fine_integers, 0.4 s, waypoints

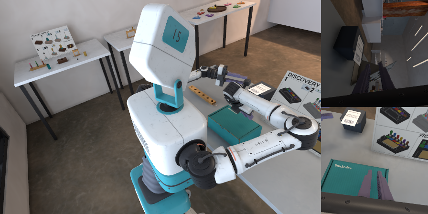R 488 2 140, 53 6 -85, 11 -99 0, 16. L 691 247 150, 60 -79 -11, 18 0 98, 26. Base. Camera -169 -557 875, 27 74 -61, 89 -43 -14
48783,164,14009,-29811,-1649,-8569,1598,69057,24704,15007,15633,6553,3867,2597,0,0,0

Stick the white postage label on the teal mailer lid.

48815,176,13970,-29812,-1646,-8567,1598,69974,23606,8569,15626,6568,3879,2597,-6,0,0
